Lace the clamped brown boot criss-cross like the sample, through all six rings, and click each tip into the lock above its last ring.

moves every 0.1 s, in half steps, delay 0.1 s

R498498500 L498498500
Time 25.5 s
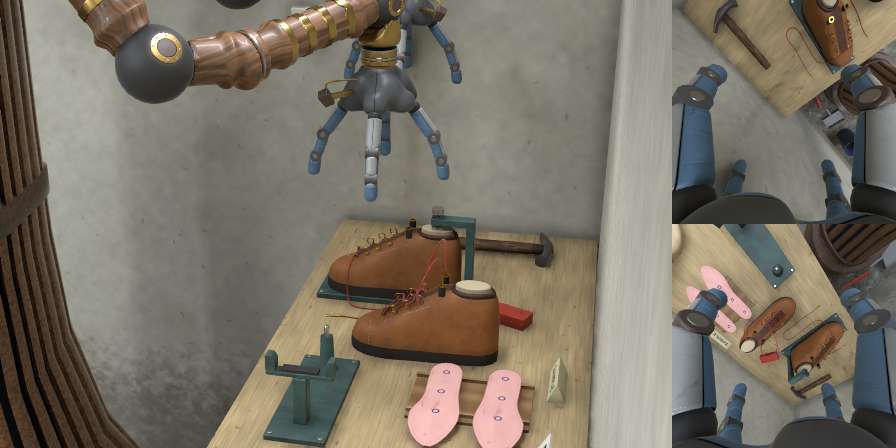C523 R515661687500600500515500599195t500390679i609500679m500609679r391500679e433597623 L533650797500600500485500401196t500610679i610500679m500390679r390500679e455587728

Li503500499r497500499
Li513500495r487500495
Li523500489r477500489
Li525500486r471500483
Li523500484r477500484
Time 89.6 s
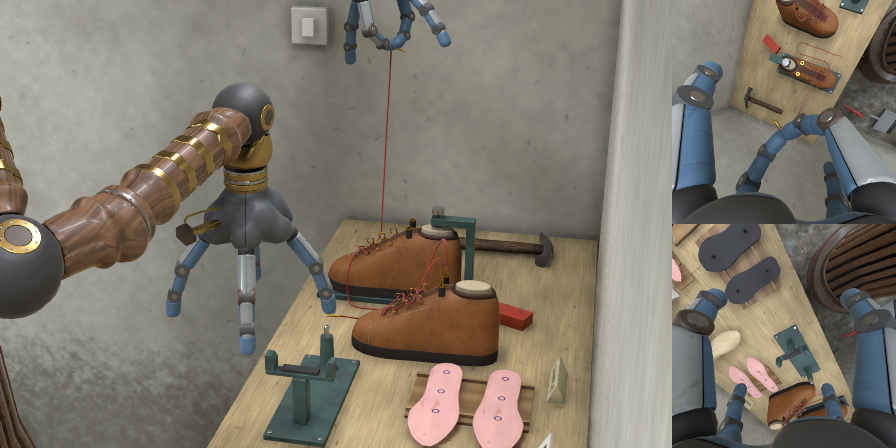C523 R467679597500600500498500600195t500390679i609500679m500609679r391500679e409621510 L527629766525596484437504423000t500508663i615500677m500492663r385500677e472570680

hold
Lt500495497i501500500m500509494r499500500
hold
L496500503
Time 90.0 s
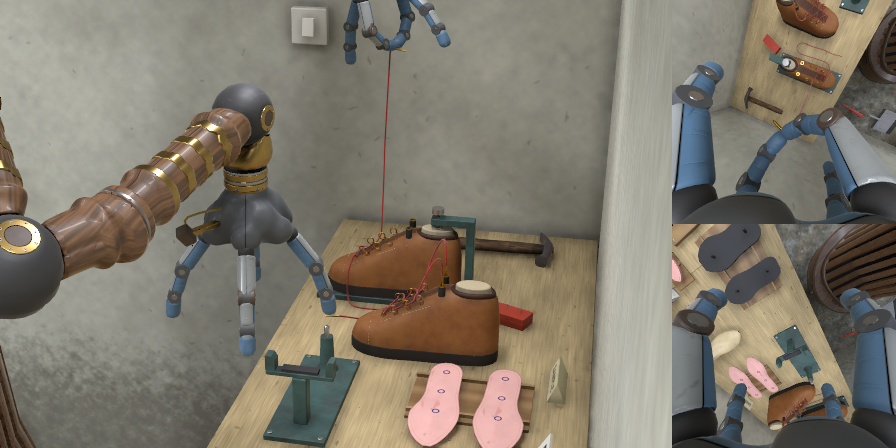C523 R466679596500600500498500600195t500390679i609500679m500609679r391500679e409621510 L527629765525596484437504422000t500509663i615500677m500492663r385500677e472570680

hold
Lt500494496
hold
hold
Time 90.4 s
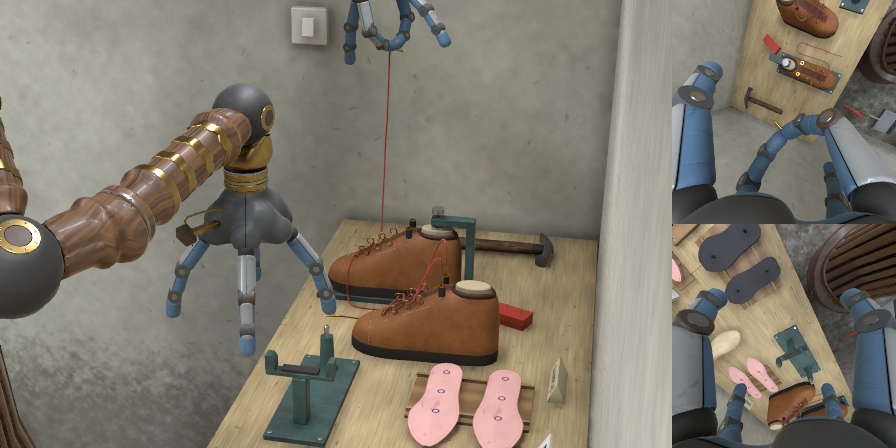C523 R466679597500600500498500600195t500390679i609500679m500609679r391500679e409621510 L527629765525596484437504422000t500508664i615500677m500492664r385500678e472570680

hold
hold
hold
hold
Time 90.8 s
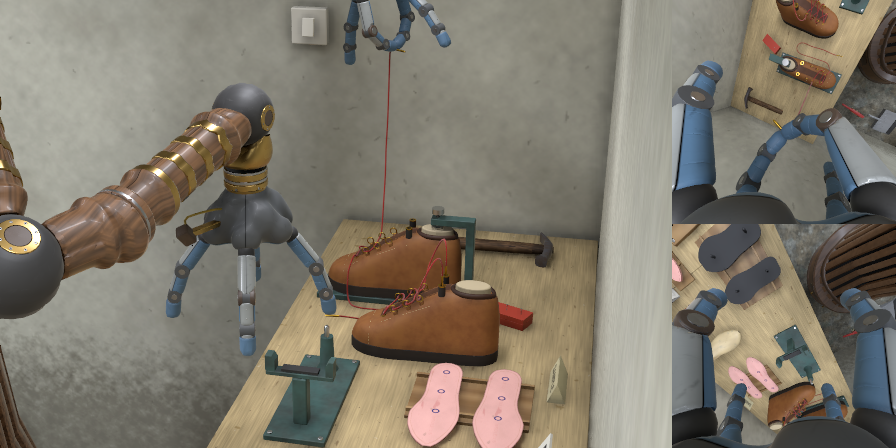C523 R466679597500600500498500600195t500390679i609500679m500609679r391500679e409621510 L527629765525596484437504422000t500508664i615500677m500492664r385500678e472570680

hold
hold
hold
hold
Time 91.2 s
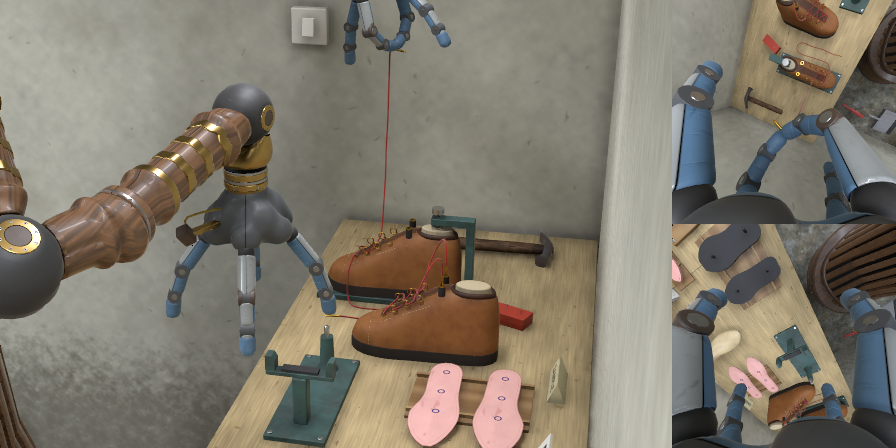C523 R466679597500600500498500600195t500390679i609500679m500609679r391500679e409621510 L527629765525596484437504422000t500508664i615500677m500492664r385500678e472570680

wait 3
L496536498505512494500
L496574495510526489500
L494588495513530489500t500493494m500511491e487562482
L493584496514528487500t500492494m500513490
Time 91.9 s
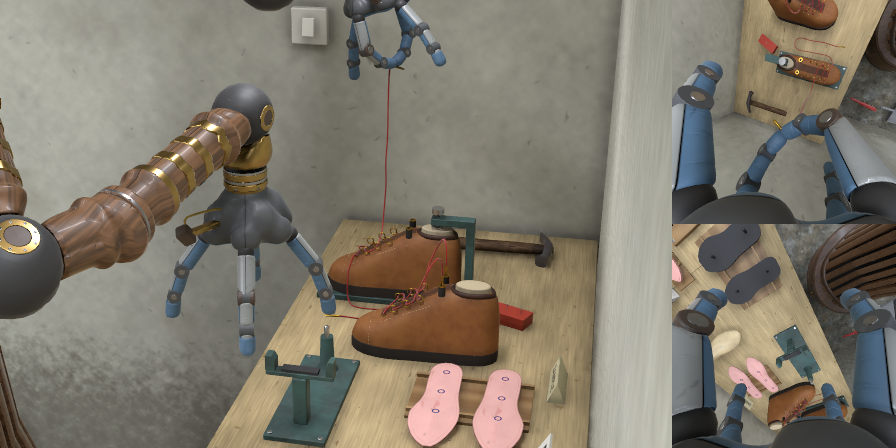C523 R466679596500600500498500600195t500390679i609500679m500609679r391500679e409622510 L527642764529595486426513434000t500508664i615500677m500492664r385500678e470580677

L494584495514528487500t500491493m500515488
L493584496513528489500t500490491m500516486
L493584496513530489500t500489491m500518485e480564494
L495584497511530488500t500488490m500519484e479560493
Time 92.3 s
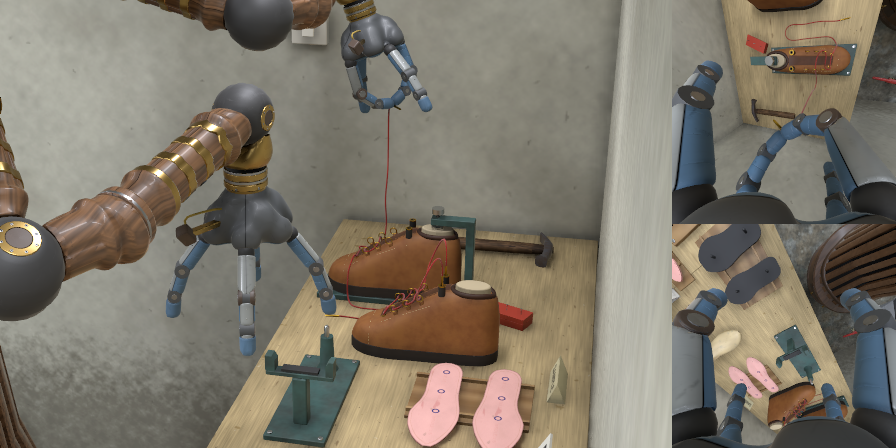C523 R466678596500600500498500600195t500390679i609500679m500609679r391500679e410622510 L526661763534593488415526454000t500508664i615500677m500492664r385500678e465595674

L496584495511528488500e476564494
L495584493513528489500e471568494
L491582486511528488500e468568492
L488582480510528485500e464564490
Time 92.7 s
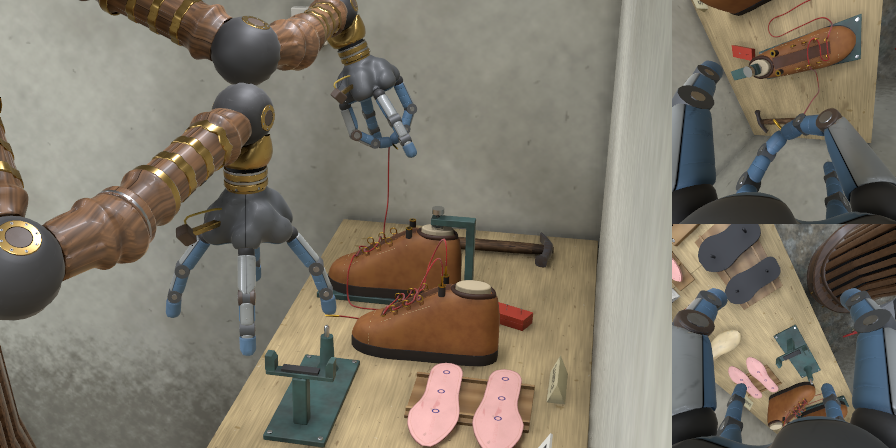C523 R467679597500600500498500600195t500390679i609500679m500609679r391500679e410622510 L526680761540591488410536477000t500508664i615500677m500492664r385500678e459609673

L484578467508526484500
L478576455506526485500
L478574448505526487500e451556477
L479572449505526487500e453548478
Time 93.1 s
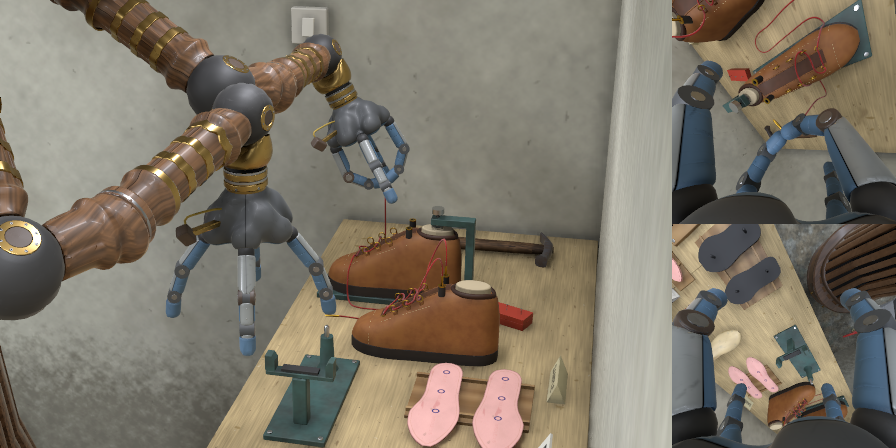C523 R466679596500600500498500600195t500390679i609500679m500609679r391500679e410622510 L522698751547587484412547498000t500508664i615500677m500492664r385500678e449623668

L486566454502520488500e460540486
L493558465500514491500e470532493
L504548475500508496500t500489491m500516487e482520500
L510540485t500490492m500515488r501500500e491512504
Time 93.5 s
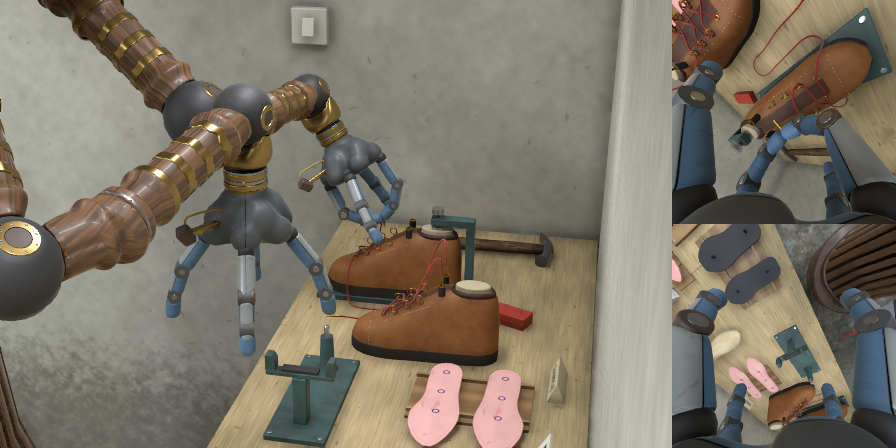C523 R466679596500600500498500600195t500390679i609500679m500609679r391500679e410622511 L521711742551584480416553509000t500508664i615500677m500492664r385500678e441630665

L508520493t500492493m500513490e498504504
Lt500493494i499500500m500511491
L496498503t500494495m500509493
hold
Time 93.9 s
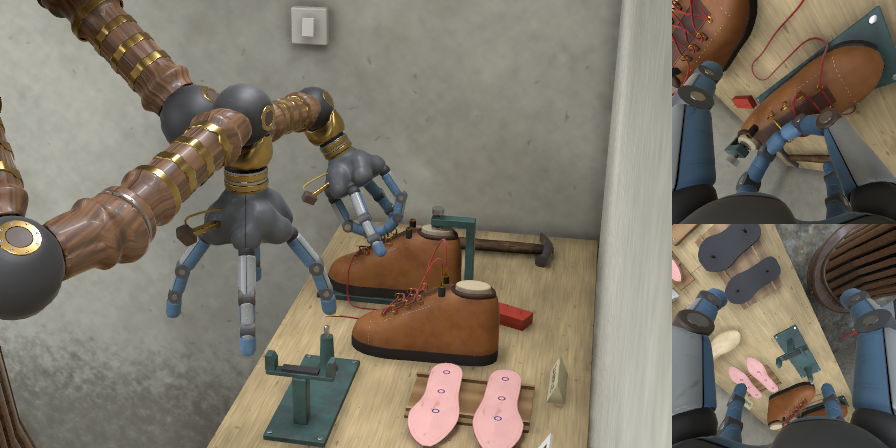C523 R467679597500600500498500600195t500390679i609500679m500609679r391500679e410622511 L523714741551584479416553509000t500508664i614500678m500492664r386500678e441631666

Li501500500
Lr499500500
hold
L499500502500502500500
L500500496493510501500
L500502491487518500500
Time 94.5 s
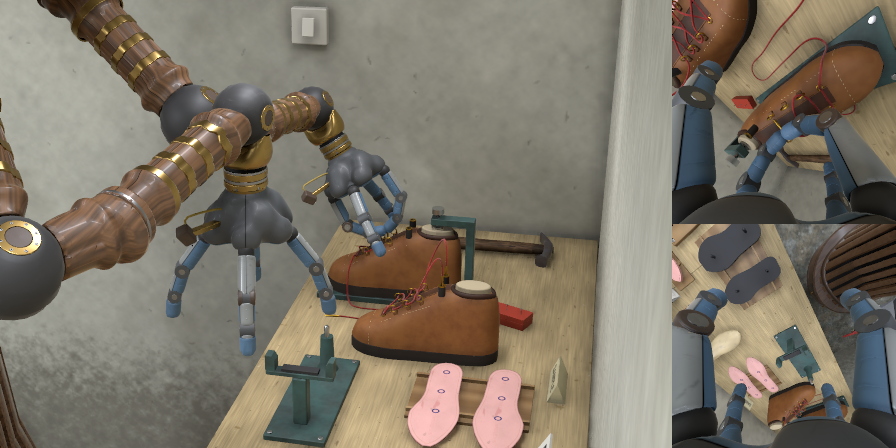C523 R466679596500600500498500600195t500390679i609500679m500609679r391500679e410622511 L523714741550584478416553510000t500508664i615500678m500492664r385500677e442631667

L501504489484522501500m500510492
L501504489483522502500i500500499
L500502487480522503500m500509493
L498502487483522502500e527500548
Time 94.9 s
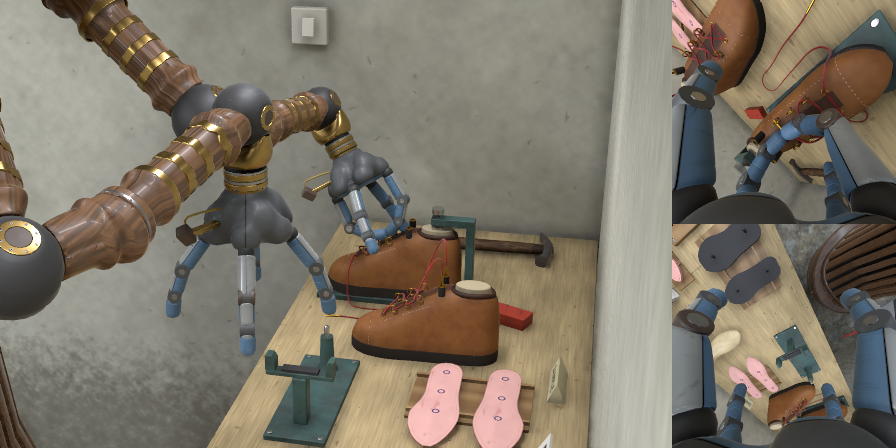C523 R467679597500600500498500600195t500390679i609500679m500609679r391500679e410622511 L523715737544581460417553517000t500508664i615500677m500492664r385500678e446633677

L498500495490514502500e518498530
hold
Lm500510492
Lt500493494m500512491r500500499
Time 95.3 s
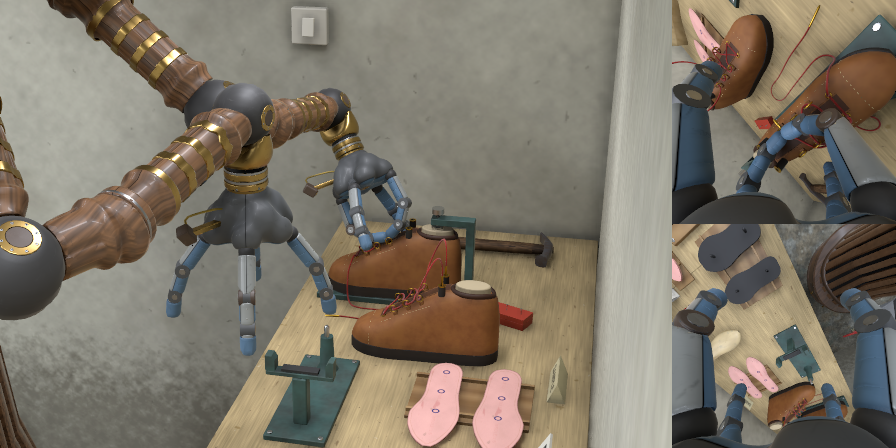C523 R467679597500600500498500600195t500390679i609500679m500609679r391500679e409622510 L523715736539578452418553521000t500508664i615500677m500492664r385500678e448633681

L497498501t500492493m500513489
Lt500493494m500511491
Lt500498498m500504497r499500500
Lt500501500m500499500
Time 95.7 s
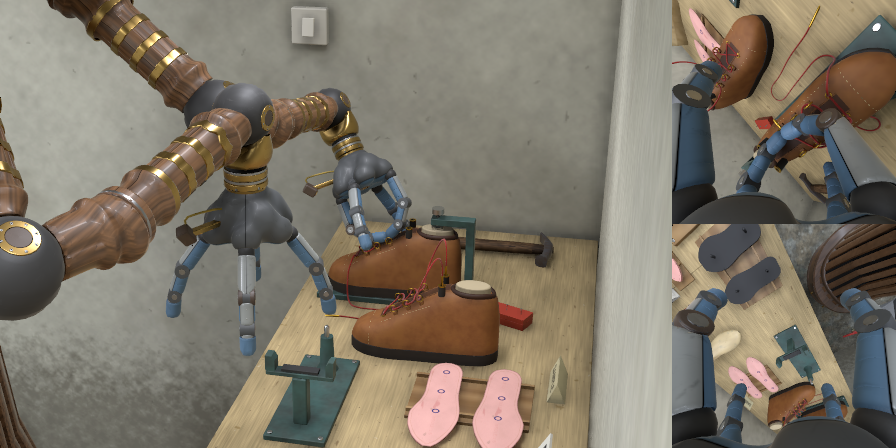C523 R467679597500600500498500600195t500390679i609500679m500609679r391500679e409622510 L523715736539578452418553521000t500508664i615500677m500492664r385500677e448633681

Lt500502500i504500498m500497500r496500499
Lt500507500i517500491m500492500r484500491
Lt500508499i521500489m500492499r480500489
Lt500508499i517500490m500492499r481500488
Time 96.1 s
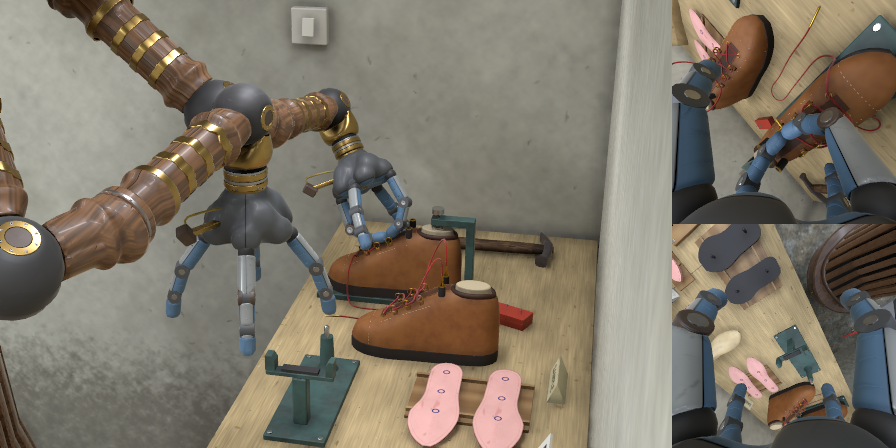C523 R466679596500600500498500600195t500390679i609500679m500609679r391500679e409622510 L523715735539578452418554521004t500512663i624500672m500488663r376500673e448633681

Lt500503500i515500489r485500489
Li511500492m500499500r493500494
Lt500499501
L497498501501498498500i504500496
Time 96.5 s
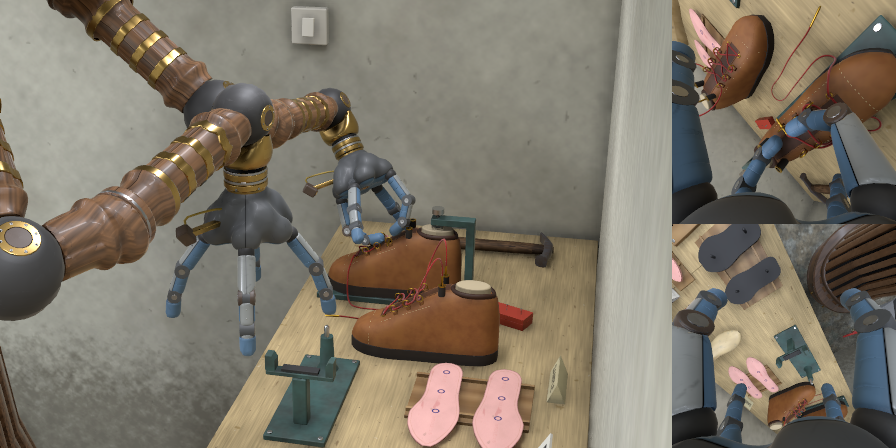C523 R466679596500600500498500600195t500390679i609500679m500609679r391500679e410622510 L523715735539578452418554521014t500517663i643500660m500483663r362500664e448633681

L493490501511492497500i502500498m500501500r495500496
L488484496521488495500
L486486488523484494500r495500496
L487492482523484494500r495500496
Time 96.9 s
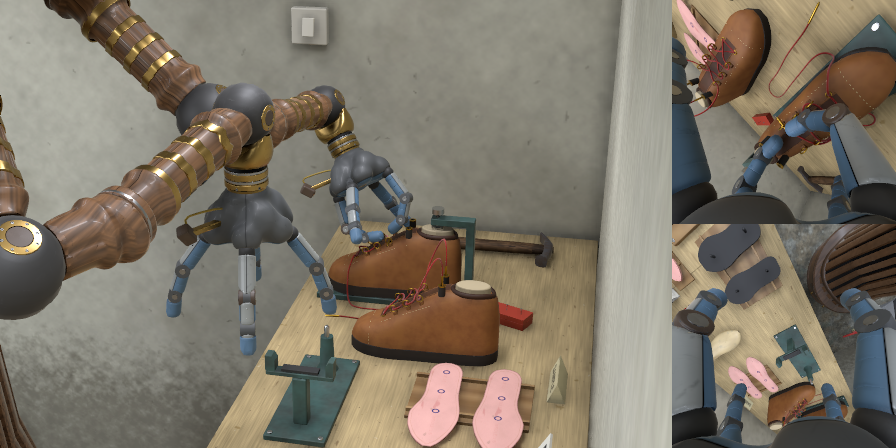C523 R467679597500600500498500600195t500390679i609500679m500609679r391500679e410622510 L522713735544582463418554521013t500516663i645500658m500484663r358500661e441633669

L490498481523486494500e454494433
L493504483519488494500
L501510489511492497500
L506514497504496500500
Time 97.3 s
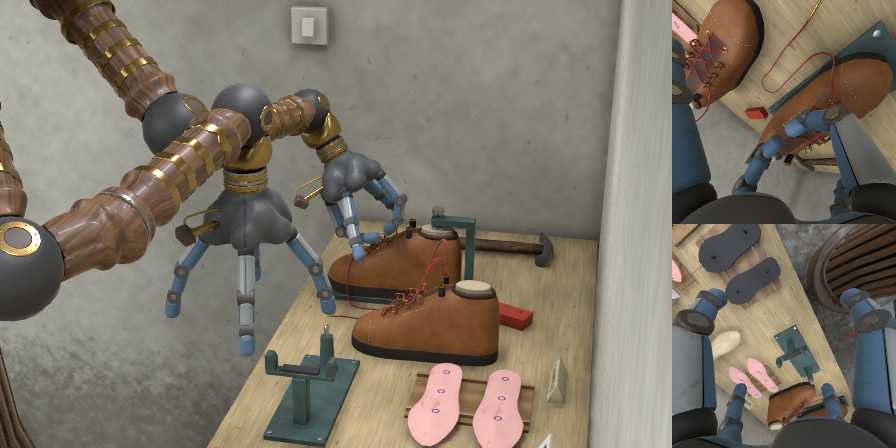C523 R466679596500600500498500600195t500390679i609500679m500609679r391500679e410622511 L520713731551584480419554521013t500516663i646500657m500484663r354500658e433633658

L506516501
L506514501
L504506502
hold
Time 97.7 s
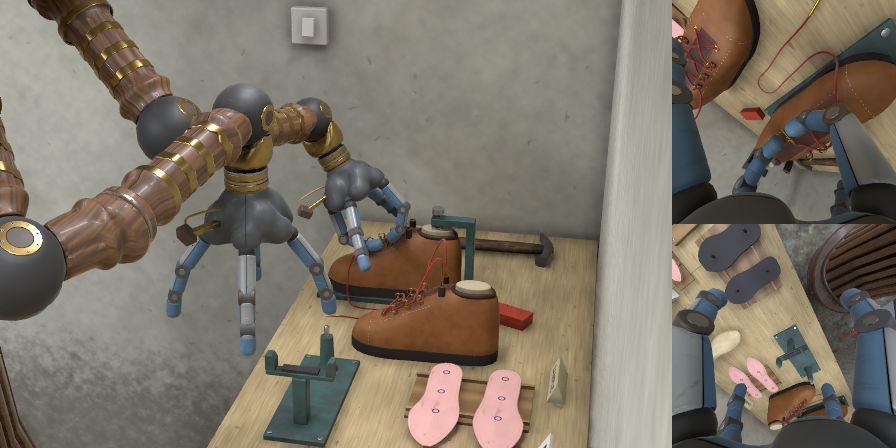C523 R467679597500600500498500600195t500390679i609500679m500609679r391500679e410622511 L522717731551584482418554520012t500516663i646500657m500484663r354500658e433633658

hold
hold
hold
hold
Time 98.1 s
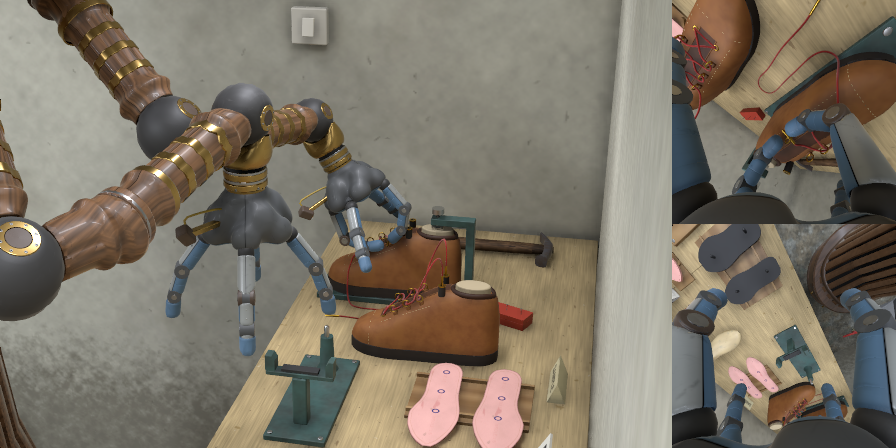C523 R466679596500600500498500600195t500390679i609500679m500609679r391500679e410622511 L523717731551584482418554520013t500516663i646500657m500484663r354500658e433633658

hold
hold
hold
hold
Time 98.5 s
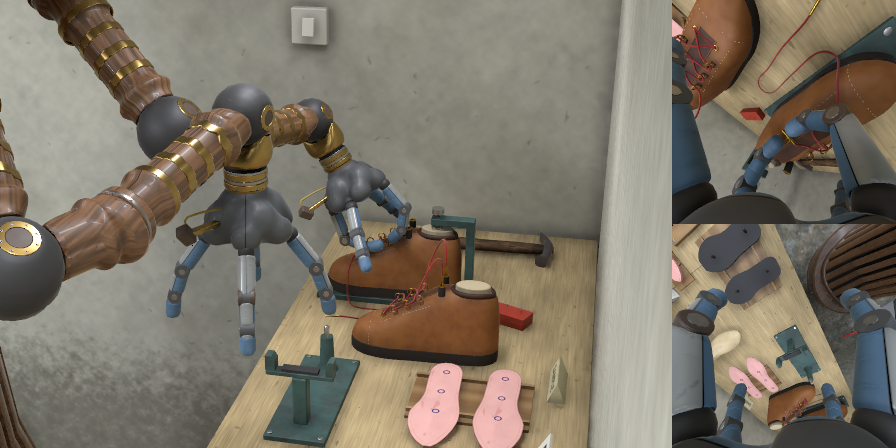C523 R466679596500600500498500600195t500390679i609500679m500609679r391500679e410622511 L522717731551584482418554520012t500516663i646500657m500484663r354500658e433633658

hold
hold
hold
hold
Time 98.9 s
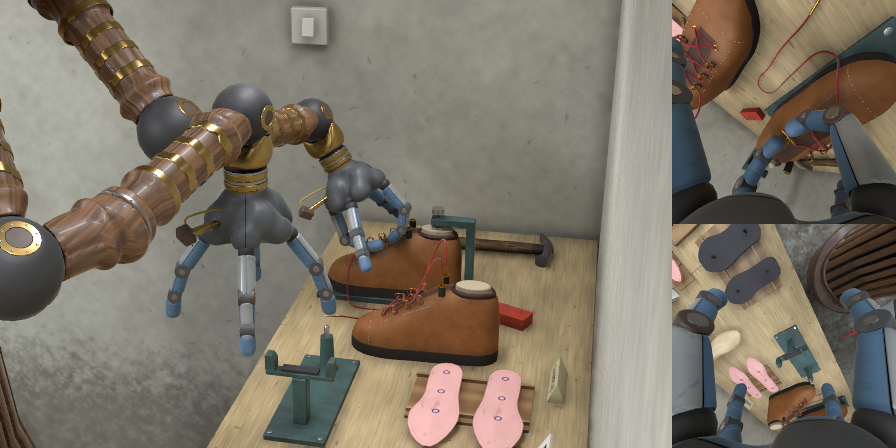C523 R466679596500600500498500600195t500390679i609500679m500609679r391500679e410622511 L523717731551584482418554520012t500516663i646500657m500484663r354500658e433633658

hold
Lt500499499m500501500
Lt500495500m500505500
hold
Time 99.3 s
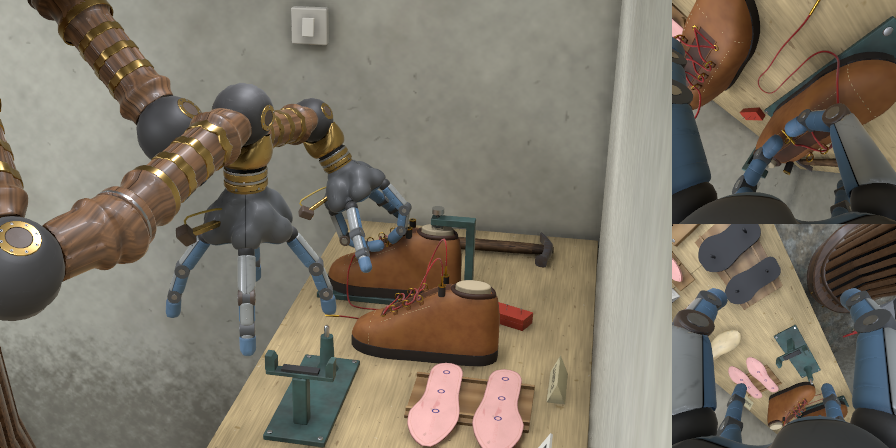C523 R466679596500600500498500600195t500390679i609500679m500609679r391500679e410622511 L522717731551584482418554520012t500515663i646500657m500484663r354500658e433633658

Lt500495500m500505500
Lt500495500m500505500
Lt500495500m500505500
Lt500500499m500501500
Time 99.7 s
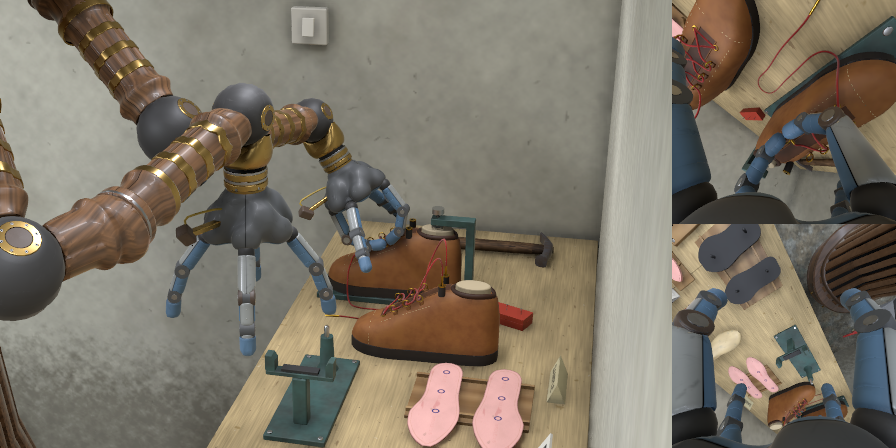C523 R466679597500600500498500600195t500390679i609500679m500609679r391500679e410622511 L523717731551584482418554520000t500509663i646500657m500490663r354500658e433633658

Lt500498498i498500502m500504497r502500502
Lt500497497i495500505m500506496r506500505
Li493500506m500505497r507500506
Li492500506r507500506
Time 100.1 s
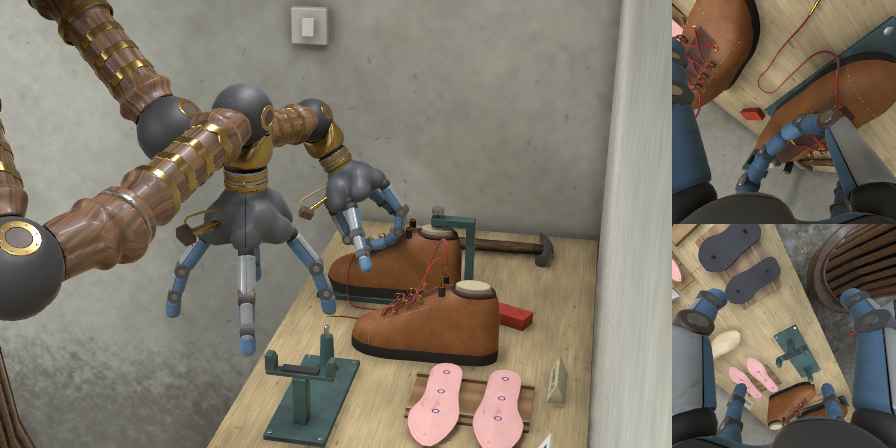C523 R466679596500600500498500600195t500390679i609500679m500609679r391500679e410622511 L523717731551584482418554520000t500508663i644500660m500492663r357500661e433633658

Li492500506r508500506
L496498495t500494496i492500506m500508494
L495498488t500492494i492500505m500513490
L494498486t500491494i492500505r507500505
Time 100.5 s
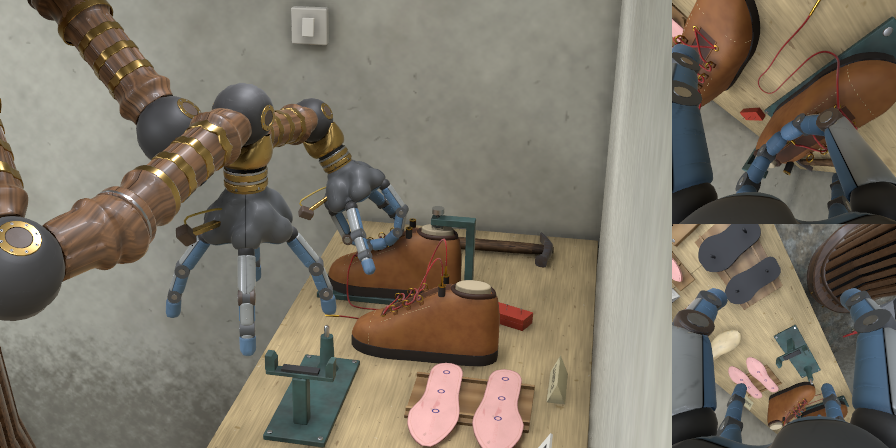C523 R467679597500600500498500600195t500390679i609500679m500609679r391500679e410622511 L522717730551584482418554520000t500508663i634500667m500491663r366500667e432633657

L494496486i492500505r508500505
L491488486i492500505m500514489r508500505
L488480489498502504500t500493494i491500505m500513490e505486491
L482470491494506508500r505500503e515482497
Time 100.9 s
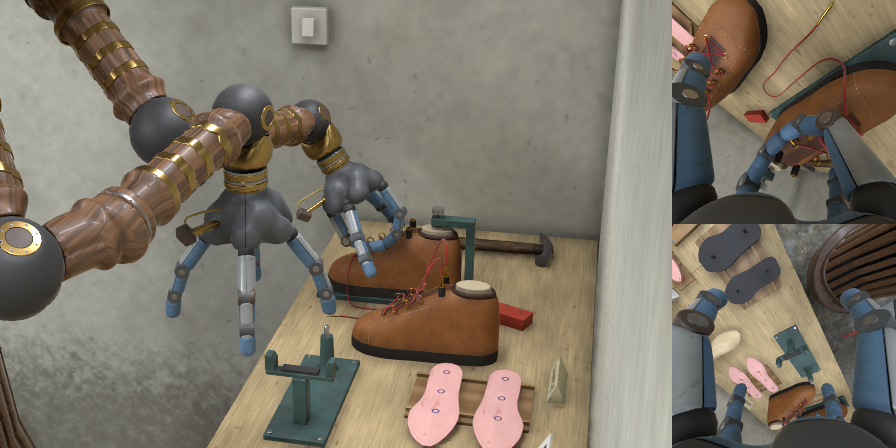C523 R466679596500600500498500600195t500390679i609500679m500609679r391500679e410622511 L521715727550584482418553521000t500507663i624500673m500491664r374500672e430632654

L476462490490508511500i495500502m500513489r505500502e520480501
L471456487487508511500t500492493i496500502m500514488
L469452486486506513500t500490492m500517486r503500501
L462446482486502513500t500489490i498500501m500519484r504500502
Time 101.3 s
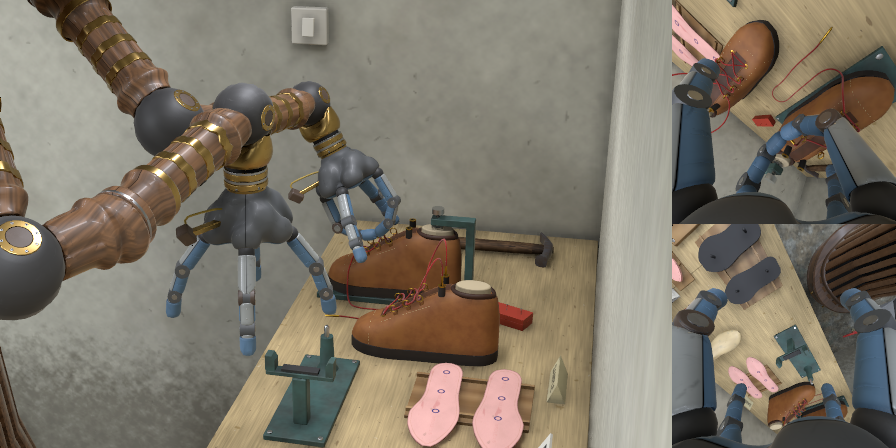C523 R467679597500600500498500600195t500390679i609500679m500609679r391500679e410622511 L515706723543586473415548521000t500507663i617500676m500491664r380500675e434627654

L457436475485498508500t500487489m500521481r505500502e511466479
L455432470485494503500t500486487m500523478e507458470
L453430469485492503500t500485486m500525477e501458469
L451428468487492504500e498458470
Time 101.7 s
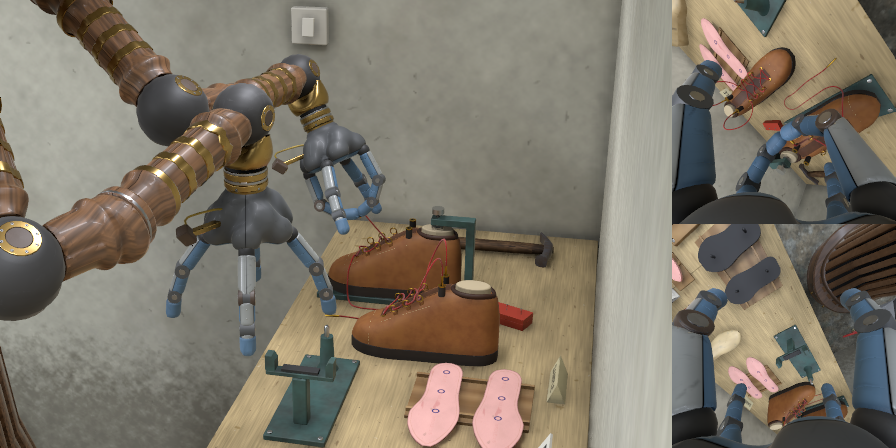C523 R466679596500600500498500600195t500390679i609500679m500609679r391500679e410622511 L506692717540585466412546513000t500507663i616500677m500491664r385500677e434619647

L450430470487492504500e497456467
L450430470485492503500
L452430471485490503500
L454438476485488503500e507438474
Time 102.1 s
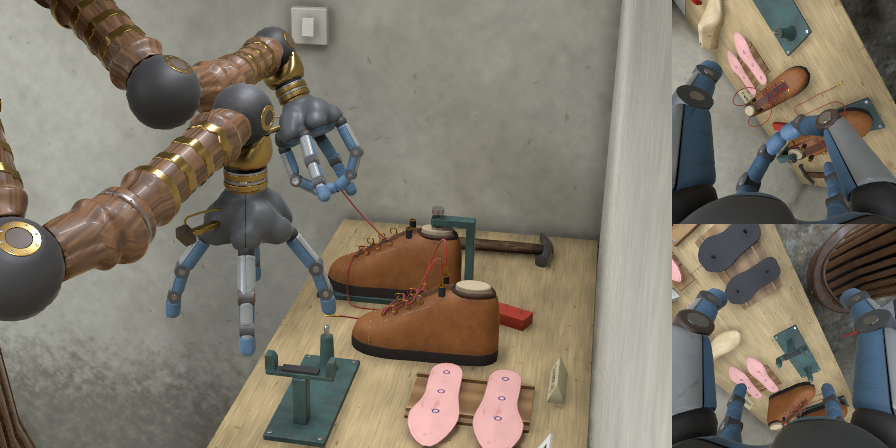C523 R466679596500600500498500600195t500390679i609500679m500609679r391500679e410622511 L496676709541582460411545502000t500507663i616500677m500491664r385500677e432609639

L457450482486488506500e513438480
L465478502486482509500e516460495
L475510526490474511500e521480511
L483530541492470511500e528486519
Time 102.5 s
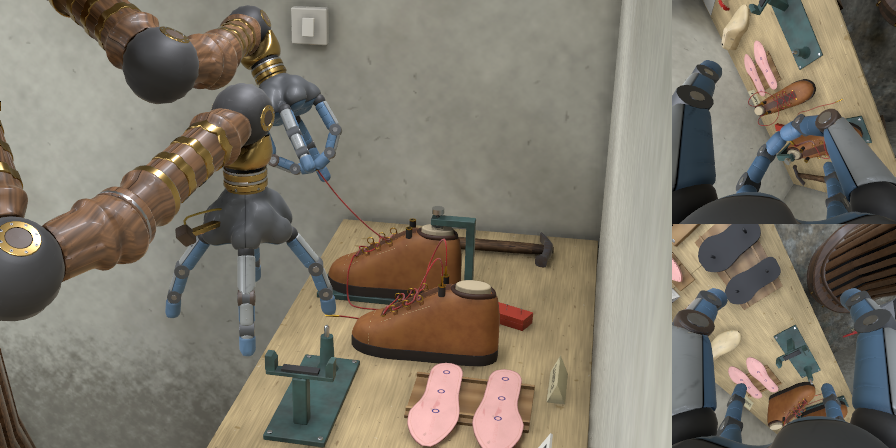C523 R466679596500600500498500600195t500390679i609500679m500609679r391500679e410622511 L488669707543580458410541486000t500507663i616500677m500491664r385500677e435600637

L485538546491470513500e531494523
L485538546491468513500
L485538546491466513500
L485538546494468512500
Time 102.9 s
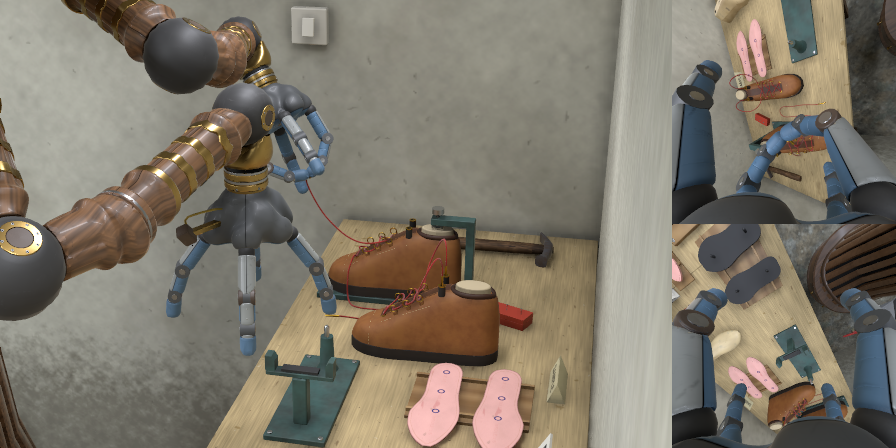C523 R467679597500600500498500600195t500390679i609500679m500609679r391500679e410622511 L485677717545582463413530461000t500507663i616500677m500491664r385500677e443599644

L483540545494468512500t500486487m501525475
L483540545494468512500
L485540546494468512500e531492532
L485540546493468514500
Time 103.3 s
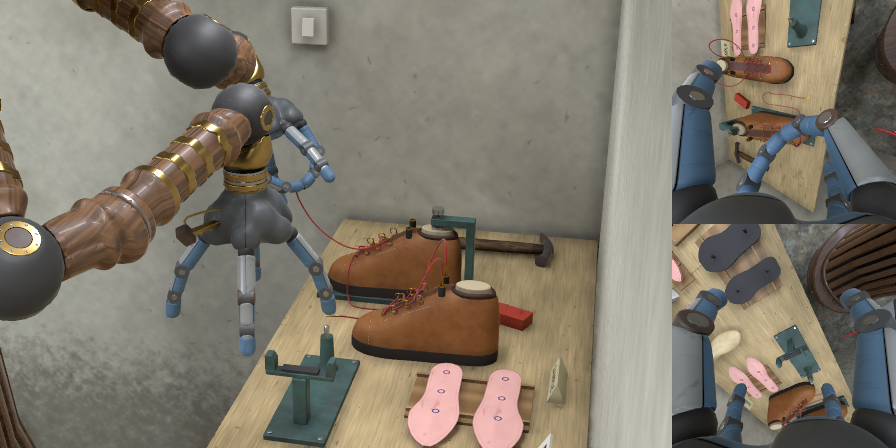C523 R466679596500600500498500600195t500390679i609500679m500609679r391500679e410622511 L482687727545584469423519439000t500507663i616500677m500491664r385500677e449599651

L487538547493466514500
L487540547494466512500
L487540547495468513500
L490540549496468512500
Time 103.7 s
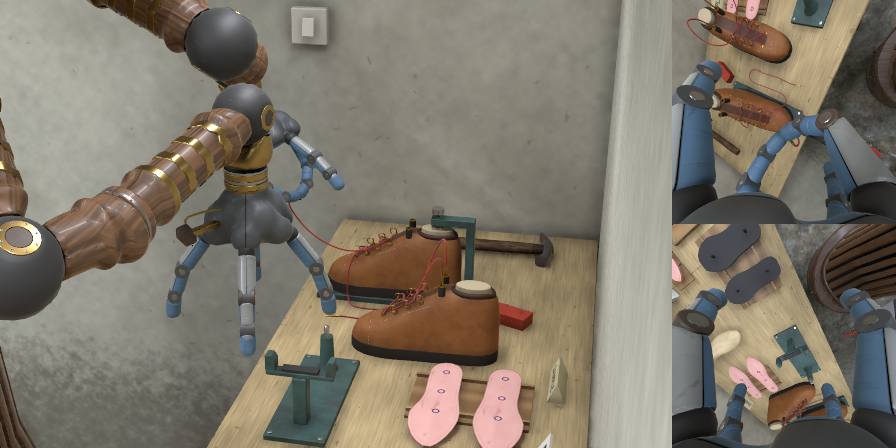C523 R467679597500600500498500600195t500390679i609500679m500609679r391500679e410622511 L479696738544587476440508420000t500507663i616500677m500491664r385500677e456599659

L494542551499466511500e524494533
L496544552501466512500
L496542552501466512500
L496544550501466512500
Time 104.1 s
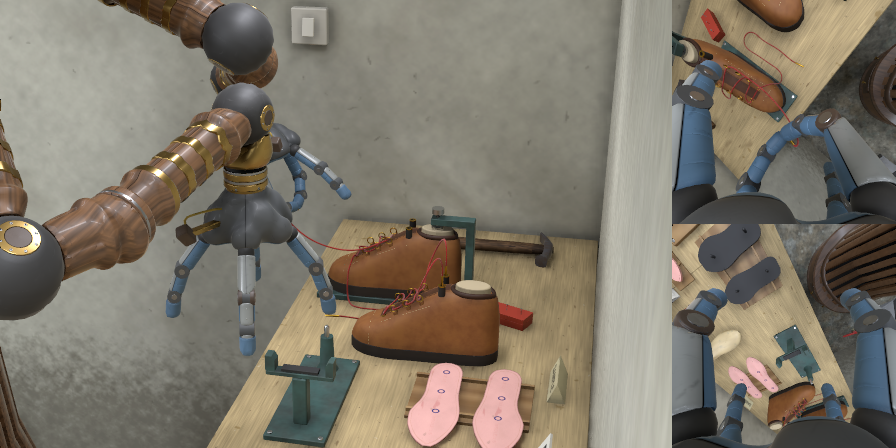C523 R466679597500600500498500600195t500390679i609500679m500609679r391500679e410622511 L478706749541590485463502407000t500507663i616500677m500491664r385500677e461599668

L496544550501466512500
L496542552501466512500
L496542552501466512500
L496544550499466511500e520500544
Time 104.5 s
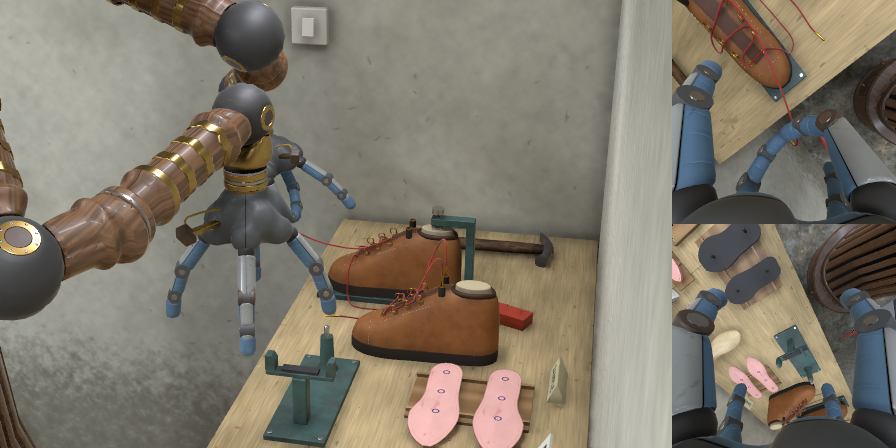C523 R466679596500600500498500600195t500390679i609500679m500609679r391500679e410622510 L478716761535594495488499401000t500507663i616500677m500491664r385500677e465600676

L495546549499466511500e521498547
L499548540502466510500e515500537
L504552527502466510500
L509556514501468507500
